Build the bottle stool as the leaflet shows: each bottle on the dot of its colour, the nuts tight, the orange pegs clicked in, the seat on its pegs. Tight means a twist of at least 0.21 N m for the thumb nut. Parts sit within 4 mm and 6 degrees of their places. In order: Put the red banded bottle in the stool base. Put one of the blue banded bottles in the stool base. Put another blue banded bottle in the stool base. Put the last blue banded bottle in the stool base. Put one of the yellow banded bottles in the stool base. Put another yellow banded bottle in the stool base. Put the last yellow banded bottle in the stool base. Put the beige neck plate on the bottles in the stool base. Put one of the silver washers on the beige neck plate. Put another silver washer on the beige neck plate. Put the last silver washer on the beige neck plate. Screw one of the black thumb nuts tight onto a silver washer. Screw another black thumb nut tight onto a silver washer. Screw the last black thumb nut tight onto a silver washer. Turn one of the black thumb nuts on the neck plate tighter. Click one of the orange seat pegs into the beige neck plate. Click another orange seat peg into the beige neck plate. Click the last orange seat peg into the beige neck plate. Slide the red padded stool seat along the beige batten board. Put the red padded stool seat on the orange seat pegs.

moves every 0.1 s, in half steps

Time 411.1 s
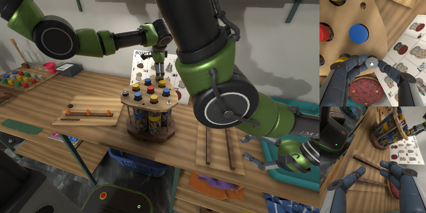C539 R576604324438553558497425566032t500475645i512524647m488524647e527536306 L499590421500600499492501600019t500518644i512481646m488483645e426527362

L496496499503636499500t500480491i500519493m500514494
L496496499503634499500t500478490i500520492m500516494
L496496501503626497500t500482492i500516494m500513495
L496496501503588497500t500494498i500506499m500504499
L497496503501546496500t500501500i500499500m500499500
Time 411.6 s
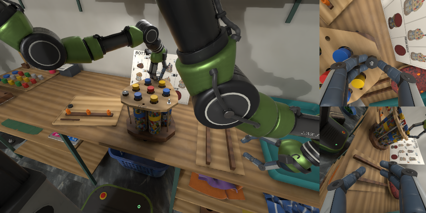C539 R576604324438553558497425566032t500475645i512524647m488524647e527536306 L499590420499600500570501571020t500519644i512480646m488483645e415534360

L497496503t500502500i500498500m500498500
Lt500503500i500497500m500497500
L497498501501502498500
hold
hold
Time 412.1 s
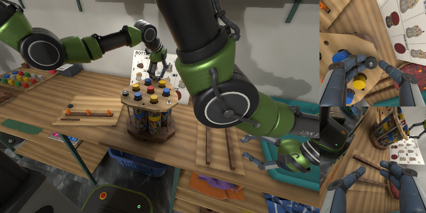C539 R576604324438553557497425566032t500475645i512524647m488524647e527536306 L499589421500600500573500568027t500522644i512477647m488479646e414534360

L494498498500462500500m500501499
L494496500500426500500t500499500
L496496501500400500500
L497496501500392500500
L497496501500390500500
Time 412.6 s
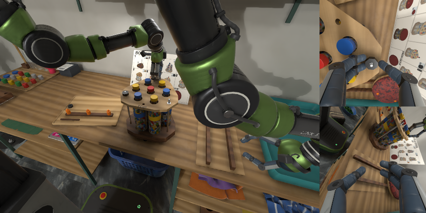C539 R576604324438553558497425566032t500475645i512524647m488524647e527536306 L498589421500600499523501597026t500521644i512477647m488478645e418532360

L498498499502390501500
L496498499502390501500m500502500
L496496499502390501500
L496496499499390502500m500503500
L496496499499396502500t500500502i500504500m500498501
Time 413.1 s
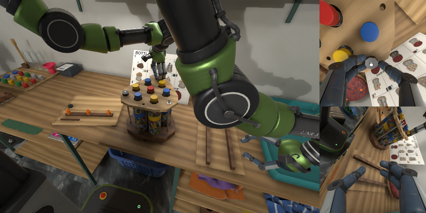C539 R576604324438553558497425566032t500475645i512524647m488524647e527536306 L498589421501600500443501582026t500521644i512477647m488480645e431523364

L496496499499426502500t500499502i500505500m500497501
Lt500498501m500496501
Lt500496501i500499500
Lt500495500i500499500
L496498499500500500500t500494498i500507498m500505499
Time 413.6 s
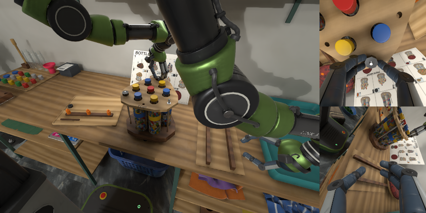C539 R576604324438553558497425566032t500475645i512524647m488524647e527536306 L498589421500600500425500566024t500518646i512478647m488476646e437516368

Lt500483492i500518494m500515496
L497498497t500481491i500520493m500516495
L497498497500504500500t500486493i500517494m500510497
L497496497500526500500t500483492i500519493m500511496
L499496497500552500500t500480490i500522492m500514495
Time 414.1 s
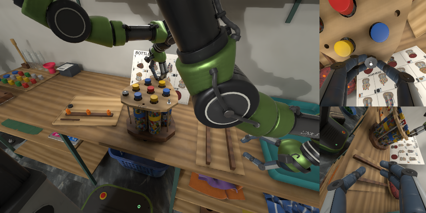C539 R576604324438553557497425566032t500475645i512524647m488524647e527536306 L498589421500600499431501572019t500517644i512479647m488481645e436517368

L499496497501572498500
L497496497503580499500t500477488i500524490m500515494
L497496497503582499500t500474486i500526489m500518493
L496496499502576501500t500471483i500529487m500520491
L494496498502554501500
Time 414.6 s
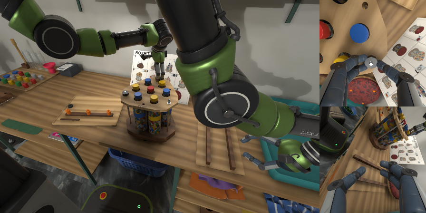C539 R576604324438553557497425566032t500475645i512524647m488524647e527536306 L499590421500600499481501598018t500516644i512480646m488482645e427527362

L494496498t500472484
Lm500520492
hold
hold
L494496498500528500500
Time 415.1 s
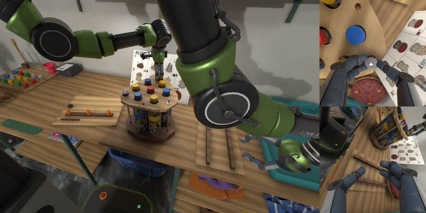C539 R576604324438553558497425566032t500475645i512524647m488524647e527536306 L499590421500600500489500599018t500516644i512480646m488482645e425528361

L494496498500554500500
L494496498501574498500
L494496498503576499500
L494496500503554499500
hold
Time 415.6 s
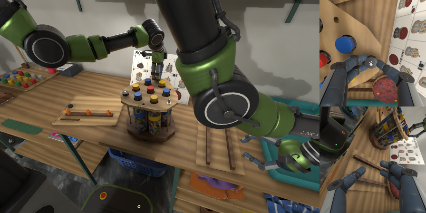C539 R576604324438553558497425566032t500475645i512524647m488524647e527536306 L499590421500600499534500594018t500516644i512480646m488482645e419532360

hold
hold
hold
L492496500500526500500
L492496500500550500500
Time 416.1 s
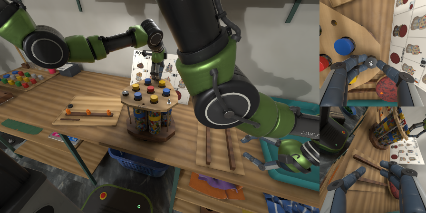C539 R576604324438553558497425566032t500475645i512524647m488524647e527536306 L499590421500600499543501590018t500516644i512480646m488482645e418533360

L494496500502568501500
L494496500503568499500
L494494500503548499500
L493496502501526498500
hold
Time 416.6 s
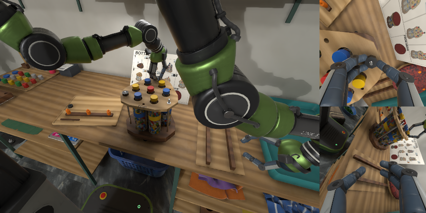C539 R576604324438553558497425566032t500475645i512524647m488524647e527536306 L499590421500600499572500570017t500516644i512479647m488483645e414534360

hold
Li500530486m500518492
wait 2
Lt500485494i500516495m500510497
Lt500499500i500501500m500501500
Lt500501500i500499500m500499500
Lt500502500i500498500m500498500
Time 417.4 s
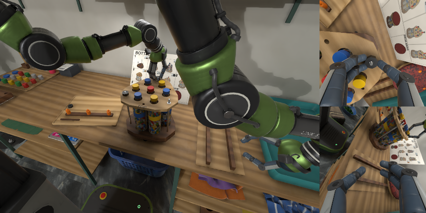C539 R576604324438553558497425566032t500475645i512524647m488524647e527536306 L499589421500600499572500569022t500518645i512478647m488481646e414534360

Lt500503499i500497499m500497499
Li500497499m500497499
Lt500502500i500498500
Lm500498500
L497498497500476500500m500499500
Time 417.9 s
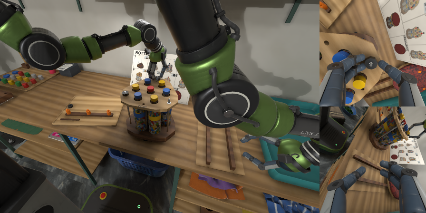C539 R576604324438553557497425566032t500475645i512524647m488524647e527536306 L498589422500600500572500570028t500521644i512475647m488477645e414535360

L497498497500434500500
L497498497500396500500t500502500m500500501
L498498499500376500500t500503501m500499501
L497496501502366501500
L497496501501364503500t500502501
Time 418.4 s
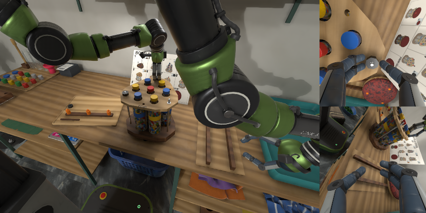C539 R576604324438553558497425566032t500475645i512524647m488524647e527536306 L498590421501600499499501600031t500524645i512475647m488476646e421531360

L496496501501362503500m500499501
L496496499501362503500t500502500
L494496498501384503500
L494494498501428503500
hold
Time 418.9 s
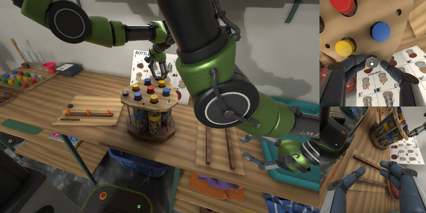C539 R576604324438553557497425566032t500475645i512524647m488524647e527536306 L498589421501600500426500567034t500526645i512475647m488475647e436517367

hold
Lt500495500i500505500m500505500
hold
Li500505500m500505500
Lt500495500i500505500m500505500
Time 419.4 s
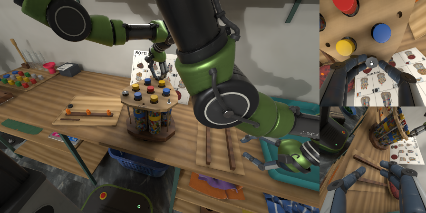C539 R576604324438553558497425566032t500475645i512524647m488524647e527536306 L498589421500600500425500566025t500521645i512479647m488480647e437516368

Lt500495500i500501500m500505500
Lt500498500m500505500
L497500497500512500500t500496499i500505499m500504499
L497500497500536500500t500483493i500516495m500513495
L499500497500560500500t500475488i500522491m500519491
